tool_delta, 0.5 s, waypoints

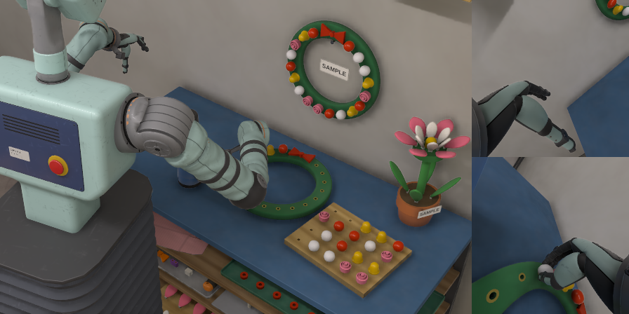R 34 1288 1604, 8 99 13, -16 -11 98, 12, tips 13 26 104, 20 49 104, 6 51 104. L -293 1050 1757, 14 97 22, -53 26 -81, 81, tips 13 10 103, 18 -89 104, 3 -90 105. Base. Camera 2021, 0 63 78, 100 0 0

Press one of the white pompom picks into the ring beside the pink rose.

R501498514500500501489t505537479i497482491m497482490 L500500500 B500500500
